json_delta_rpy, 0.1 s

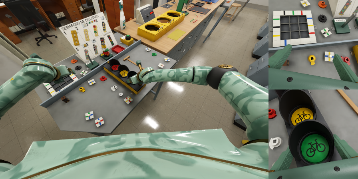R 527 -24 78, 56 36 -74, 53 -85 -1, 87. L 476 386 191, 58 28 -76, 44 -90 0, 99. Base. Camera 103 -5 591, 53 -3 -85, -6 -100 0

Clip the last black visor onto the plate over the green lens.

{"right": {"position": {"x": 0.0, "y": 0.0, "z": -4.2}, "grip": 0.70}}
